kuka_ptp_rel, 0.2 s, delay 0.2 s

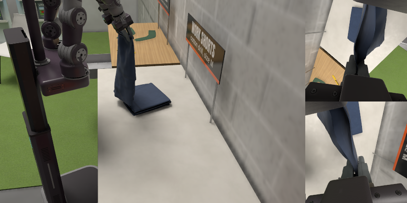R joints -25 9 -15 134 -20 31 -49, 405 -70 1315, 41 0 -91, 91 -1 41, 13. L joints -26 9 -15 134 -20 31 -49, 402 68 1313, 40 0 -91, -91 0 -40, 8. Torso joints 919. Base. Camera -233 -1406 1857, 43 72 -54, 87 -50 2

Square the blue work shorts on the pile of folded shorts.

R: PTP_REL {A1 -0.07, A2 -0.04, A3 -0.01, A4 0.05, A5 -0.03, A6 0.02, A7 0.09}
R: GRIP(7.1)
L: GRIP(5.2)
